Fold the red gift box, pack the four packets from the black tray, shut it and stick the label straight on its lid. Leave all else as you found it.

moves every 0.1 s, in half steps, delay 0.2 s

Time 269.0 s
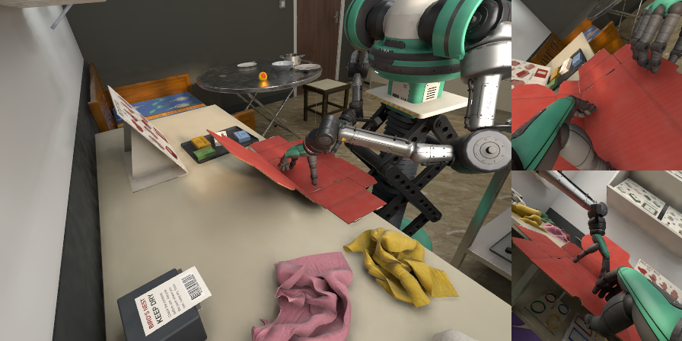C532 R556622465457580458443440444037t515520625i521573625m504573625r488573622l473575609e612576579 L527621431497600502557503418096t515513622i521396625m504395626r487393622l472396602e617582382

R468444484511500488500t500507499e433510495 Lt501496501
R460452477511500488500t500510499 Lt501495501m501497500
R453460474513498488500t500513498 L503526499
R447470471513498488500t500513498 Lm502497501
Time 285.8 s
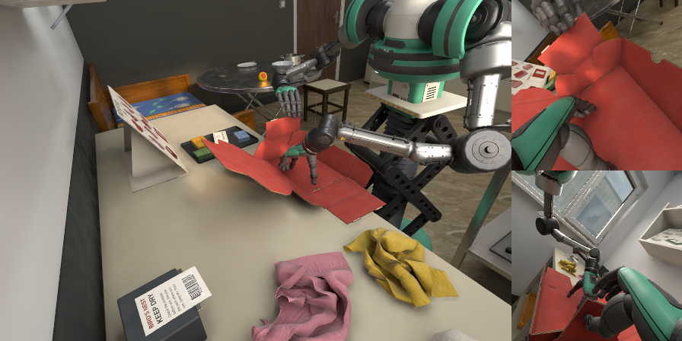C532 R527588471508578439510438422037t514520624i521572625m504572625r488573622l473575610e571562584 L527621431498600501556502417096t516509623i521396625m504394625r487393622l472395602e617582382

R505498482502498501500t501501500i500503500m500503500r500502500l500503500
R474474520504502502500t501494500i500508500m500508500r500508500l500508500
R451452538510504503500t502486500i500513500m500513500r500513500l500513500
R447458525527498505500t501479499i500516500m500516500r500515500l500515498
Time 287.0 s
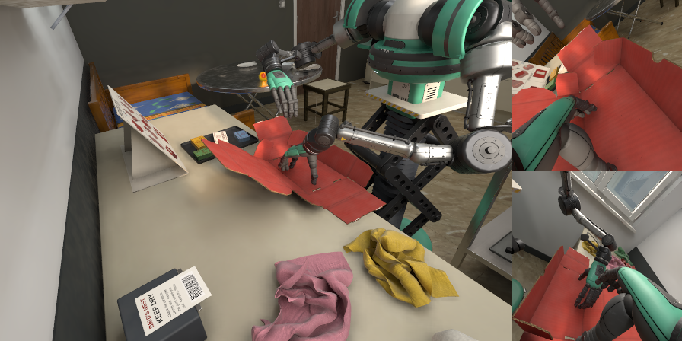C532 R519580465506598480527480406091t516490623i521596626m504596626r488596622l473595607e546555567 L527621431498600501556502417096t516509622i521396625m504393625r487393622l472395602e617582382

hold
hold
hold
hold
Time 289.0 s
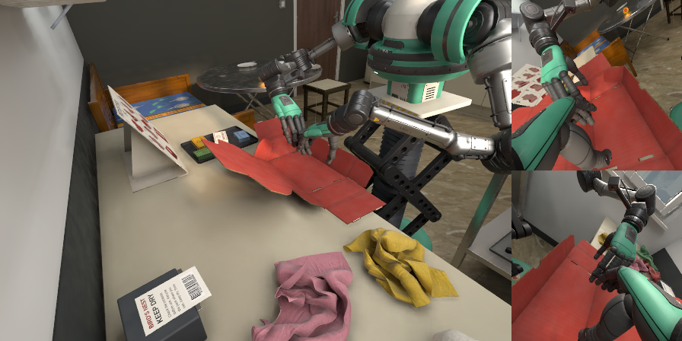C532 R521595448501600496543495410080t515499624i521594626m503594626r488596622l472596607e539559546 L539600424496599511560511420063t515487624i521396625m505423625r488414622l472407608e630576374

Lt500497500m499505500r500505500l500504500
Rm501501499 Lm500505500r500505500l500504500
Lt500497500m500505500r500505500l500504500
Rm500501500 Lm500505500r500505500l500504500
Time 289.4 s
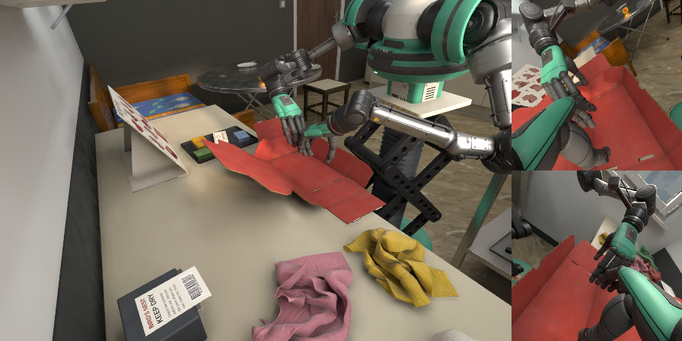C532 R521595448501600496543496410081t515499624i521594626m505595625r488595622l472596607e539559546 L539601424496599511559511420056t515484624i521396625m504430625r488420622l472415609e630576374

Rm499500500 Lt500497500m500505500r500505500l500504500
Lt500497500m500505500r500505500l500504500
Rm499499500 Lt500497500m500505500r500506500l500504500
Lt500497500m500505500r500506500l500504500
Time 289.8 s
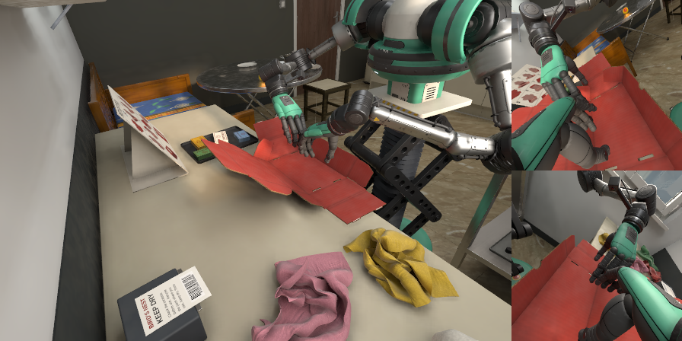C532 R522595448501600496543496410081t515499624i521594626m505596625r488595622l472596607e539559546 L539601424496599511559511420050t515481624i521396625m504435625r488426622l472419610e630576374

Lt500497500m500505500r500506500l500504500
Lt500497500m500505500r500506500l500504500
Lt500497500m500505500r500506500l500504500
Lt500497500m500505500r500506500l500505500
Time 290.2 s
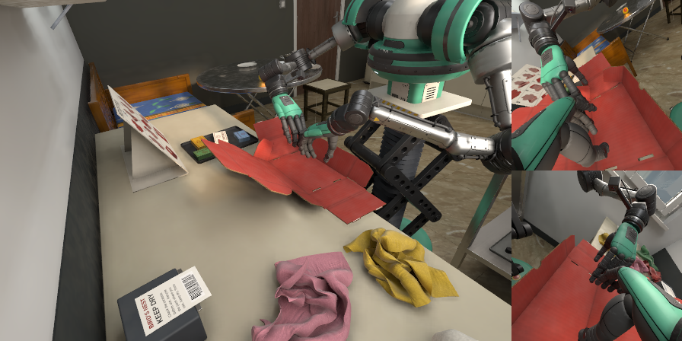C532 R521595448501600496543496410081t515499624i521594626m504595625r488595622l472596607e539559546 L539601424496599511559511420043t515477624i521396625m504443625r488434622l472425610e630576374

Lt500497500m500505500r500506500l500505500
Lt500496500r500506500l500505500
Lt500496500r500506500l500506500
Lt500496500r500506500l500506500
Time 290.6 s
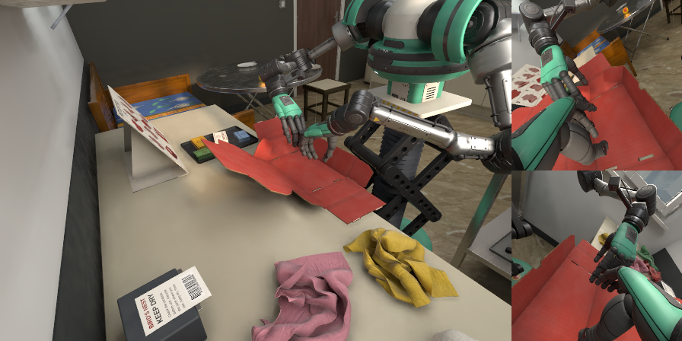C532 R521595448501600496543496410081t515499624i521594626m504595625r488595622l472596607e539559546 L539601424496599511559511420037t515474624i521396625m504448625r488441622l472431610e630576374

Lt500496500l500506500
Lt500496500l500506500
Lt500496500l500506500
Lt499496500l501506500
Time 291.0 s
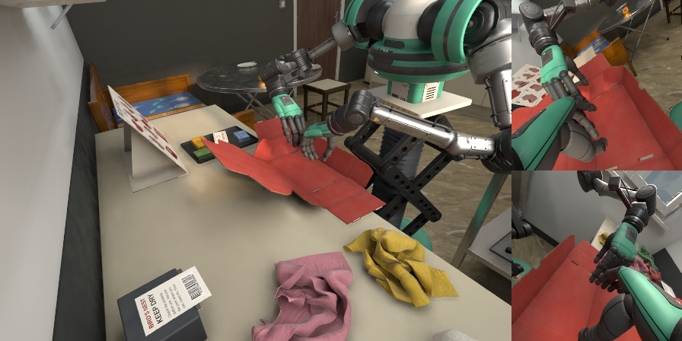C532 R521595448501600496543496410081t515499624i521594626m504595625r488595622l472596607e539559546 L539601424496599511559511420031t515469624i521396625m504450625r488448622l472438610e630576374

Lt499496500l501505500
Lt500496500
Lt500496500
Lt500496500
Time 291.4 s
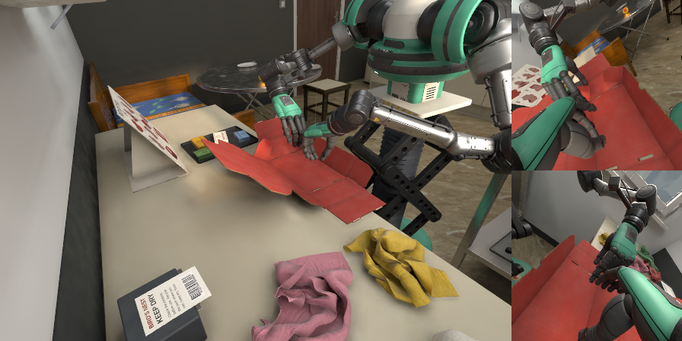C532 R521595448501600496543496410081t515499624i521594626m504595625r488595622l472596607e539559546 L539601424496599511559511420026t515464624i521396625m504450625r488449622l473446610e630576374

Lt500496500
Lt500499499i500501500r499493500l499494500
Lt501487495i500508502m500503498r500481500l500481500
Lt500498500i500502500m500500499r500496500l499493500
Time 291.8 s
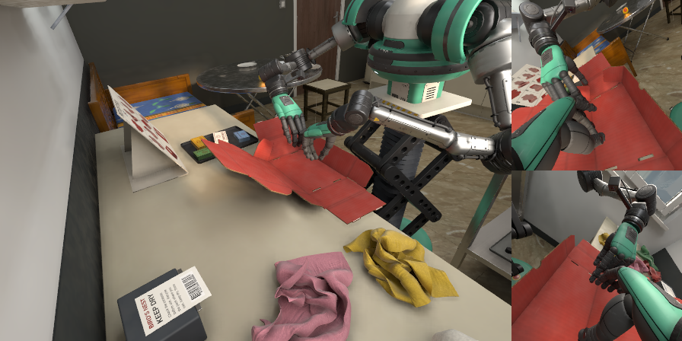C532 R521595448501600496543496410081t515499624i521594626m504595625r488595622l472596607e539559546 L539601424496599511559511420021t515459625i521396625m504450625r488448622l473447610e630576374

Li500504500m500499500r501506499l500507499
Li500503499r500507499l500507499
Li500504500r500506500l501507499
Li500504500r500505500l501504500
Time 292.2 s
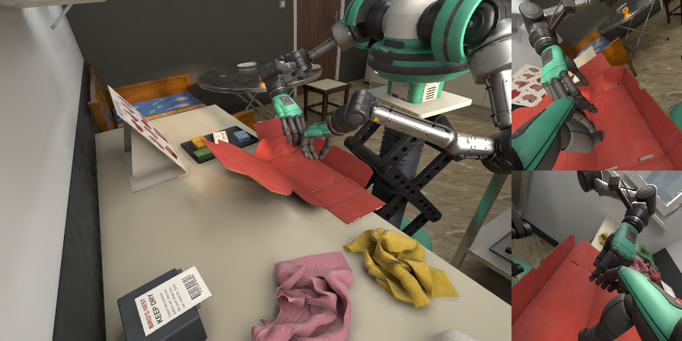C532 R521595448501600496543496410081t515499624i521594626m504595625r488595622l472596607e539559546 L539601424496599511559511420015t516456624i521402626m504449625r488444622l471442609e630576374

Li500505500
hold
Li500504500
Li500505500
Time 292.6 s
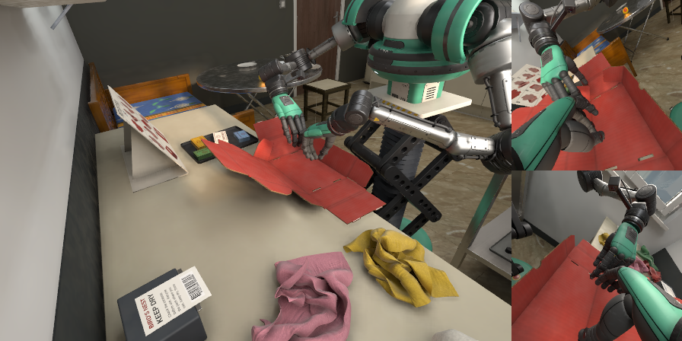C532 R521595448501600496543496410081t515499624i521594626m504595625r488595622l472596607e539559546 L539601424496599511559511420013t516457624i521408625m504449625r488449622l473447609e630576374

Lt499502500i500505500
Li500505500
Li500505500
Li500505500
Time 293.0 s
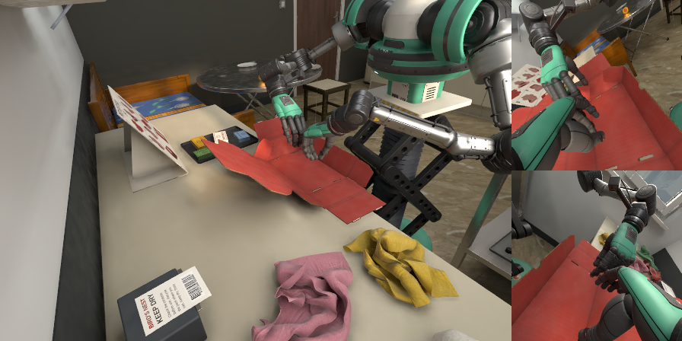C532 R521595448501600496543496410081t515499624i521594626m504595625r488595622l472596607e539559546 L539601424496599511559511420011t515458624i521414625m504449625r488449621l473447609e630576374

Li500505500
Li500505500
Li500505500
Li500505500
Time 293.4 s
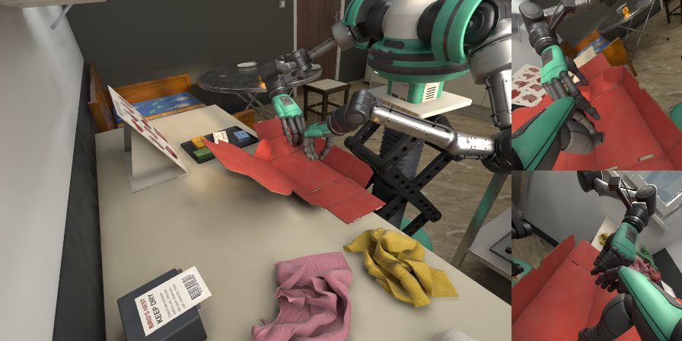C532 R521595448501600496543496410081t515499624i521594626m504595625r488595622l472596607e539559546 L539601424496599511559511420009t515459624i521420625m504449625r488449621l473447609e630576374

Li500505500
Li500505500
Li500505500
Rt500499500i500502500m500501500r500501500l500501500 L501498498i501505500
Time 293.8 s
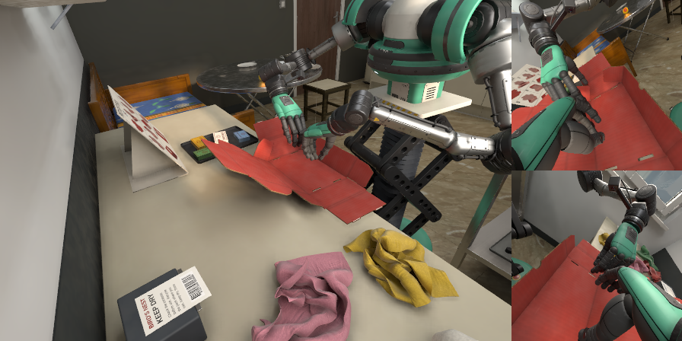C532 R521595448501600496543496410081t515499624i521594626m504595625r488595622l472596607e539559546 L539601424496599511559511420005t515459624i521427625m504449625r488449621l473447609e630576374

L512492481i501505500
Ri500501500 L526484462502500501500i500505500
L542482461506502505500i500505500
R501502498 L553484471512504508500i500505500
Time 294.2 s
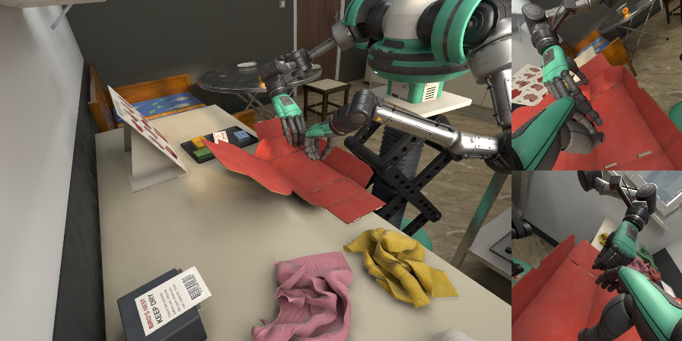C532 R521595448501600496543496410083t515498624i521596626m504595625r488596622l472596607e539559546 L540600423496599511559511420003t515459624i521433625m504449625r488449621l473447609e631576373

R498518495504502502500 L561488486514506512500i500505500
R495540488508504502500 L565490495516508513500i500506500
R494552486508504502500 L565492500518508514500i500506500e585498532
R493552487505504503500 L565492500520508514500i500506500e583506549
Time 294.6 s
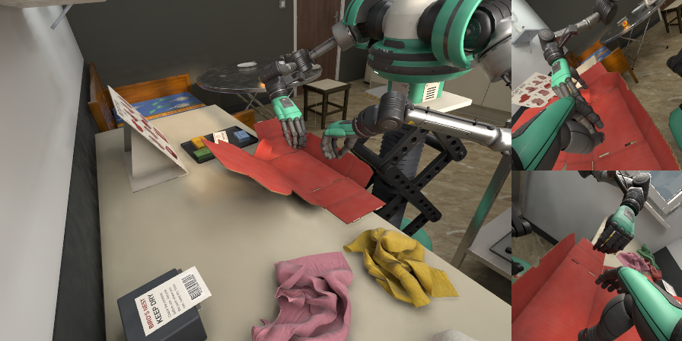C532 R521598447500600497542497409083t515498624i521596626m504596625r488596622l472595607e539559546 L552596417489598519556522420000t515459624i521440626m504449625r488449621l473447609e646571370

R495550493 L564492501520508514500i500506500
R496546495 L566492502518510514500t501494498i500504498m500502499
R496544498500500500500 L565496504517510511500t502481493i499509496m500505498
R496538498 L565500504515508510500t503476490i499511495m501506497
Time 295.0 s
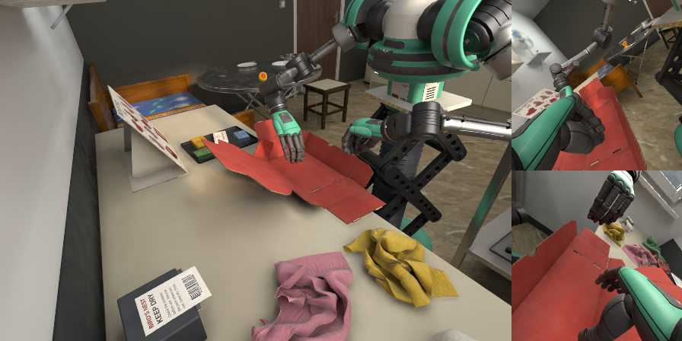C532 R519609445500600501540501408083t515498624i521596626m504596625r488596622l472595607e540562542 L565594417480592533548538421000t515459624i521447626m504449625r488449621l473447609e664571379

R496532498 L563508510512506508500t502487495i499507497m501504498
R498528499 L559516517509504505500t501498499i499502499m500501500
R498524499 L556524522t500501500i499501499
R498518499 L553526523m500501500
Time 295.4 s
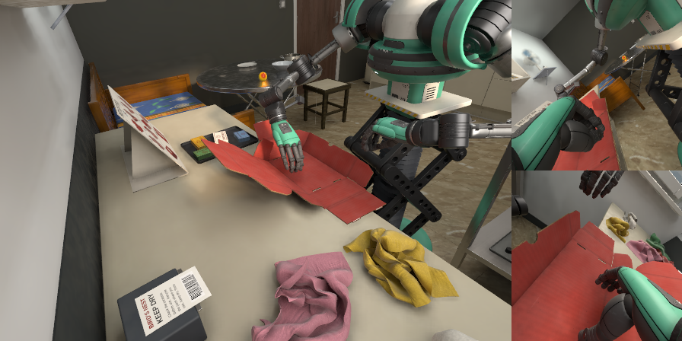C532 R519617445500600501540501408083t515498624i521596626m504596625r488596622l472595607e541565540 L578595419475587542541549423000t515454623i521446625m505450625r488449621l473447609e677569392

R498510499 L553528523
L552526522500500500500
R500500500 L535518516i500502500
hold
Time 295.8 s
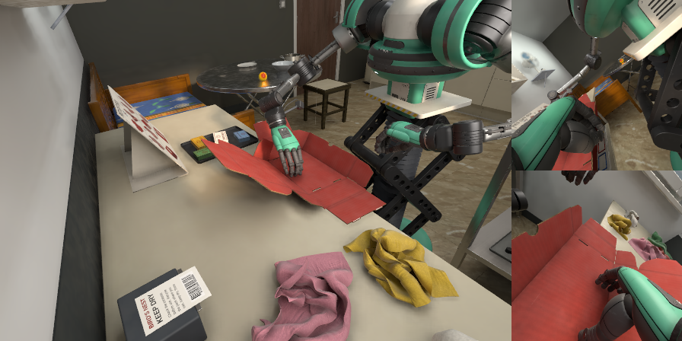C532 R518620444500600501540501408083t515498624i521596626m504596625r488596622l472595607e542566539 L590600423476587544541550424000t515456624i521445625m504450625r488449621l473447609e686565403

hold
Li500502499
hold
hold
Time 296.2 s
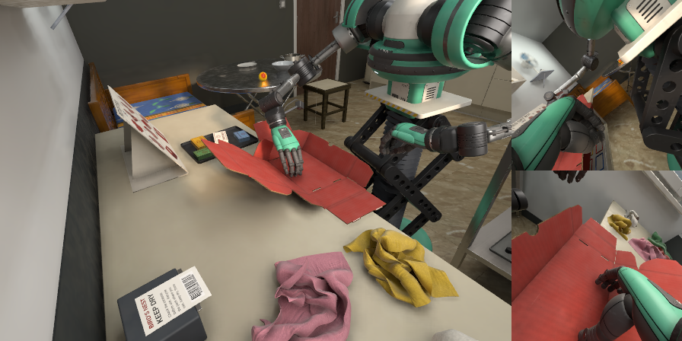C532 R518620444500600501540501408083t515498624i521596626m504596625r488596622l472595607e542566539 L593602425475586544540550424000t515456624i521446626m504450625r488449621l473447609e690562407

R502498501
R503498499 Lt500497499i500502499
hold
hold
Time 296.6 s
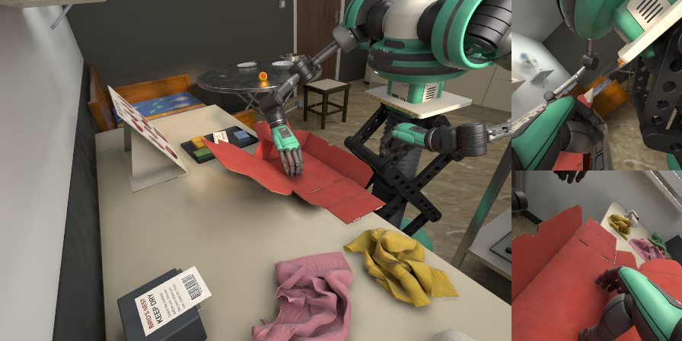C532 R519620444500600501540501408083t515498624i521596626m504596625r488596622l472595607e542566539 L593602425475587544540550424000t515456624i521446625m504450625r488449621l473447609e689562407

hold
R500502500
R500506500
R500512500
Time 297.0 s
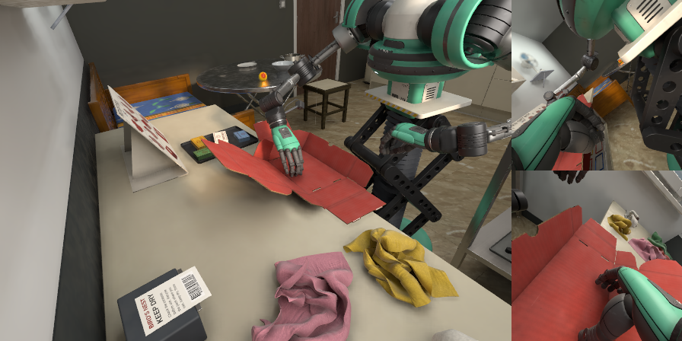C532 R519620444500600501540501408083t515498624i521596626m504596625r488596622l472595607e542566539 L593602425475587544540550424000t515456624i522446625m504450625r488449621l473447609e689562407

R499516502
R501518503m500501501
R501520503
hold
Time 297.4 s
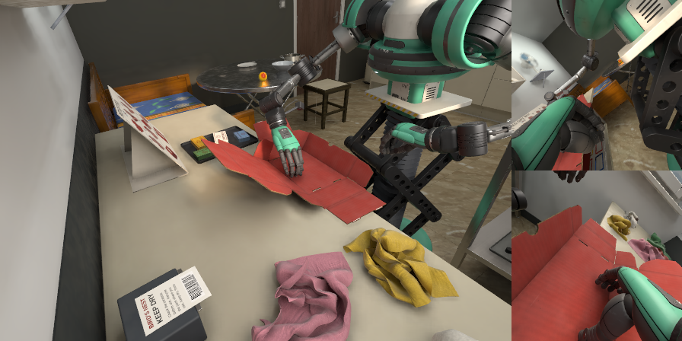C532 R519621444500600499540500408083t515498624i521596626m504595624r488596622l472595607e542566539 L593602425475587544540550423000t515456624i522446625m504450625r488449621l473447609e689562407

R501520503i499500500m499502502
hold
Rm499503502
hold
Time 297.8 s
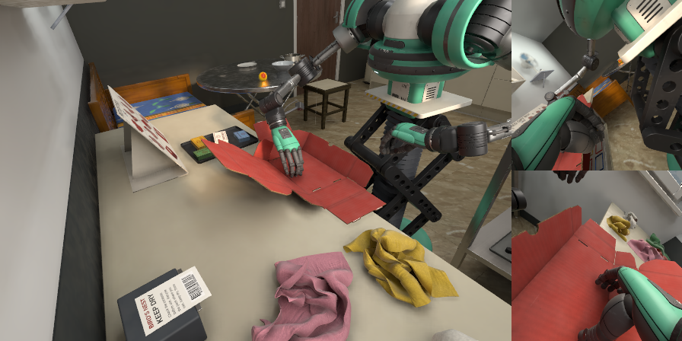C532 R519621444500600499540499408083t515497624i521596626m504594624r488596622l472595607e543567540 L593602425475587544540550423000t515456624i522446625m504450625r488449621l473447609e689562407

R501522503i500500499m499504502 L498518499
R501524503t500501501 L497554501501500498500
Rm499505502 L487576498
Ri500500501 L472574488
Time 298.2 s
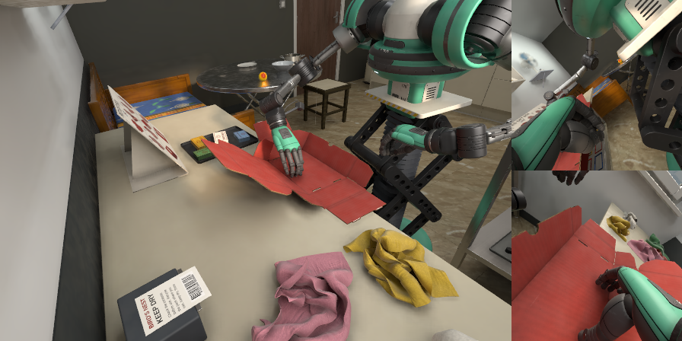C532 R519621444500600498540499408083t515497624i521596625m504594625r488596622l472595607e543567540 L593603425475587544540550423000t515456624i522446625m504450625r488449621l473447609e689563407

R498524504507500499500t500502500m499506502 L451552477
L429522468
Rm499507502 L415500463
L408490464
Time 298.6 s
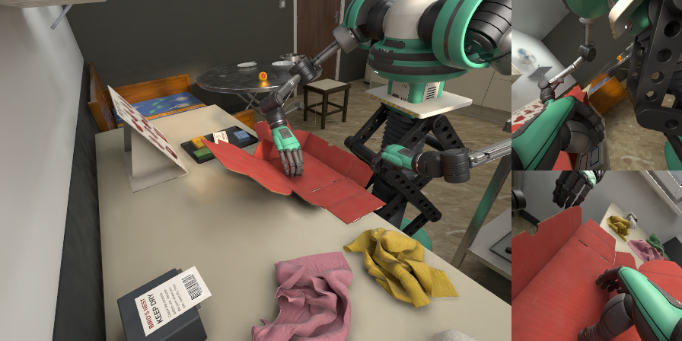C532 R519621444500600498540499408083t515497625i521596626m504594625r488596622l472595607e543567539 L588617423476586544541551424000t515456624i522446625m504450625r488449621l473447609e683570404

L406486472
Rm498508502 L406484486
Rt499502500 L411486506
L419490535
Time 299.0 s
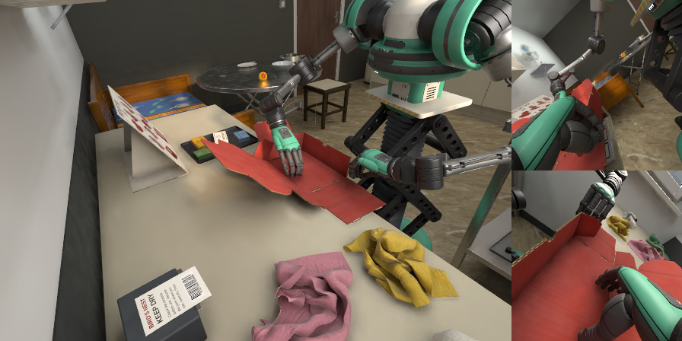C532 R519621444500600498540499408083t515497624i521596626m505594625r488596622l472595607e543567539 L568616416476586544540550424000t515456624i522446625m504450625r488450621l473447609e668578394

L440496561
Rm498509502 L468498580
L490500571
L499500538
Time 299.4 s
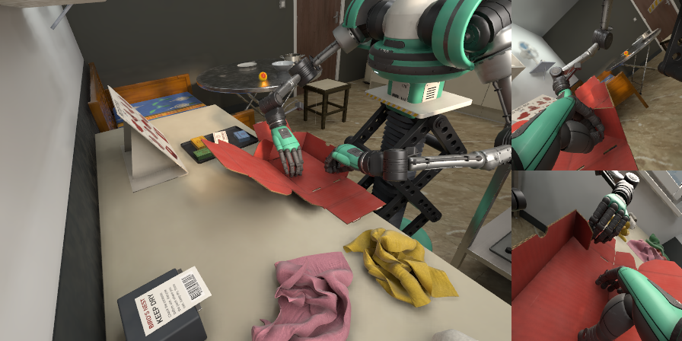C532 R519621444500600498540498408083t515498624i521596626m505595625r488596622l472595607e543567540 L553614425477587544541550424000t515456624i521446625m504450625r488449621l473447609e654584391

Rm497509502 L498486495i499502500
Rt499501501 L494458454501500498500
L494436425501498498500
Rm497510501 L498434411500494500500
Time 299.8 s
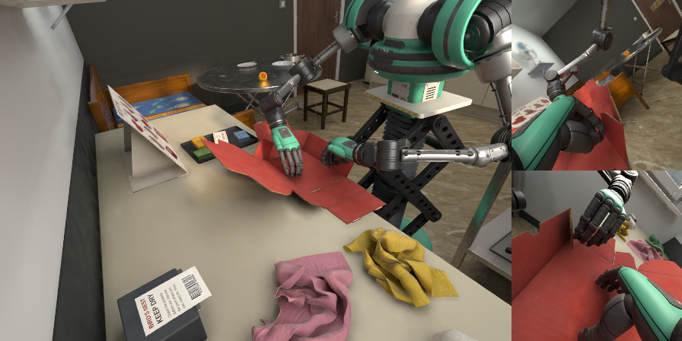C532 R519620444500600498540498408082t515498624i521595626m504595626r488596622l472595607e543567540 L553613432476587544541550424000t515456624i521446625m504450625r488449621l473447609e654585393

Rt499500500i500502500m498507501 L502452404500488500500
Rt500504500i500499500m499501500 L495480396501480498500
Rt500508501i500496501m500499500 L484504391501472498500
R501524503t500511501i500495501m500498500 L474514392502466501500
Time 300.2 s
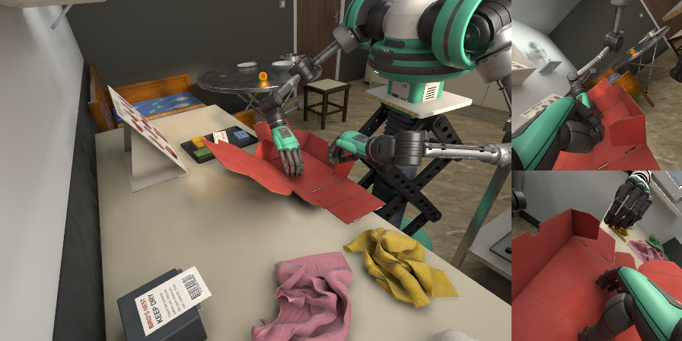C532 R519620444500600498540498408083t515498625i521597626m504595626r488596622l472595607e543567540 L553600412473587542546550426000t515456624i521446626m504450625r488449621l473447609e654581387

Rt500510501i500497500m500499501 L463518398503466504500
Rt500507501 L444524408504466505500
Ri500498500 L430530417505466507500
Rt500504500m500500501 L423532422505466507500
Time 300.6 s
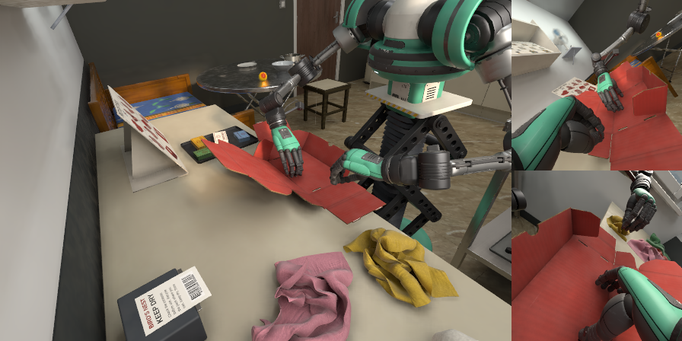C532 R519621444500600499540499408080t515499625i521595626m504594625r488596622l472595607e542567539 L547602391463585537560552440000t515456624i521446626m504450625r488449621l473447609e654581386

Rt500503500i500499500 L420538437506466510500
Rt500502500m500501501 L418552463507468513500
L433552486505476512500
Rt500501500 L462532499
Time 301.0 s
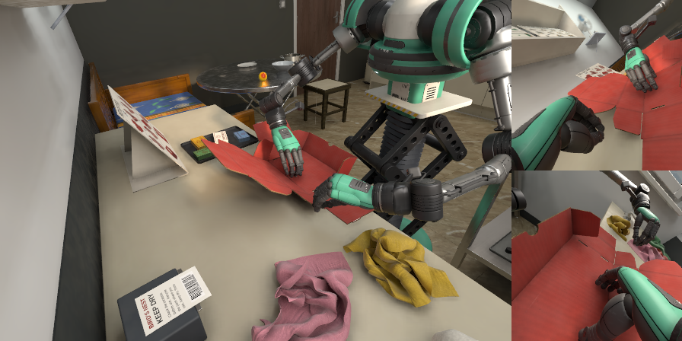C532 R519621444500600499540499408080t515499625i521595626m505594624r488596622l472595607e542567539 L531609376450581531569559458000t515456624i521446626m504450625r488449621l473447609e643585388

Ri501500500 L487510500501496503500
L497502501499498502500
Rt500501500
Rt499500500
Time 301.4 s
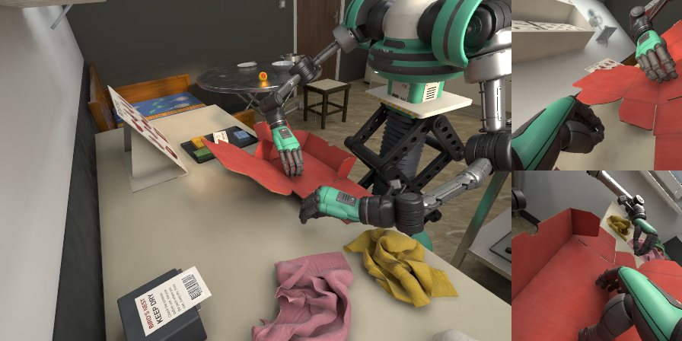C532 R519621444500600499540499408081t515499625i521595625m505594624r488596622l472595607e542567539 L524614375444578529569563465000t515456624i521446626m504450625r488449621l473447609e637588392

R500524504t500499500m499502501 L493502510
L485502530502500501500
Ri500501500 L484504548502502501500
L495504554498508499500
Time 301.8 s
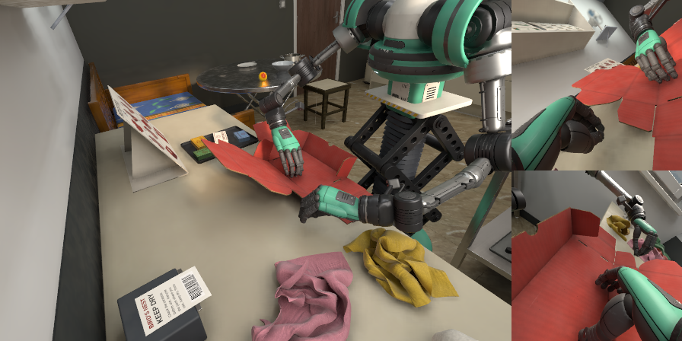C532 R519621444500600499540499408081t515499625i521595625m505594624r488596622l472595607e542567539 L523615377444578528569563465000t515456624i521446626m504450625r488449621l473447609e637589393

L513502549497516496500
L531500541496526491500
L540498536494534490500
L545500539493544487500
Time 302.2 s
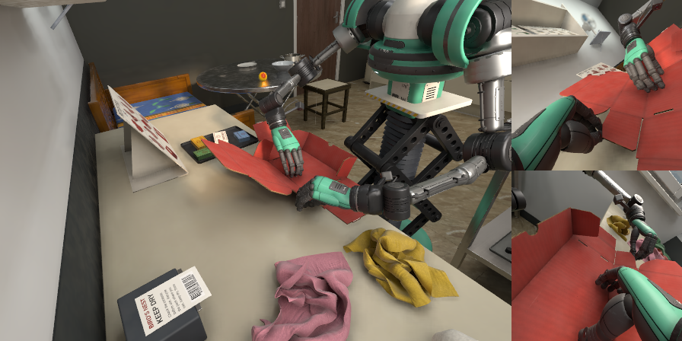C532 R519621444500600499540499408081t515499625i521595626m505594624r488596622l472595607e542567539 L524615387447579531567562459000t515456624i521446626m504450625r488449621l473447609e638590395

L546506546493548487500
L541498539493542492500
L541500539494536495500
L541500539494532495500
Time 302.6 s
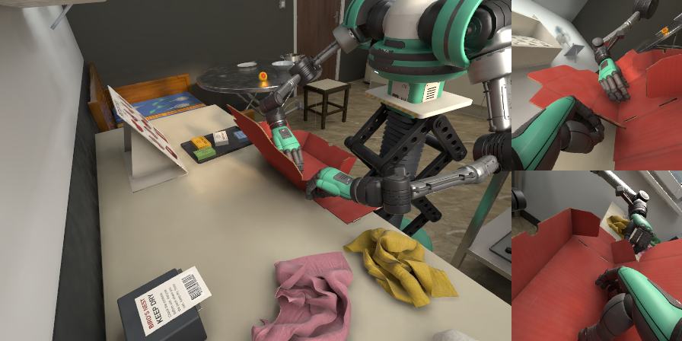C532 R519621444500600499540499408081t515499625i521595626m505594624r488596622l473596607e542567539 L534614396464584540556554437000t515456624i521446626m504450625r488449621l473447609e640586389

L539500542496526495500
L535500545497518496500
L528502550e527498505
L511500553500504500500
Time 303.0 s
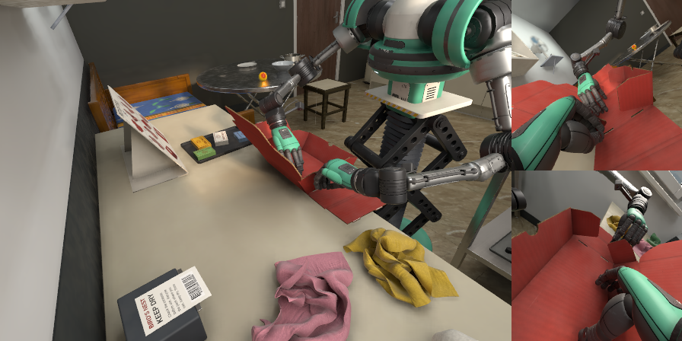C532 R519621444500600499540499408081t515499625i521595626m505594624r488596622l473596607e542567539 L542614403474586543544550426000t515456624i521446626m504450625r488449621l473447609e641584386

L491500552
L469502547
L454502537
L445500528
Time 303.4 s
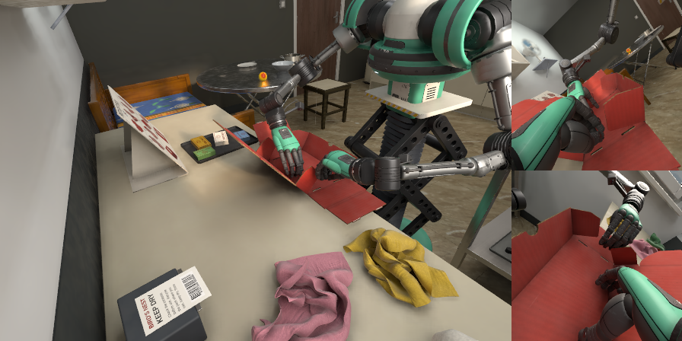C532 R519621444500600499540499408081t515499625i521595626m505594624r488596622l472596607e542567539 L545614415476587543541550424000t515456624i521446626m504450625r488450621l473447609e645585388

L442500517
L438500507
L446500500
L470500498
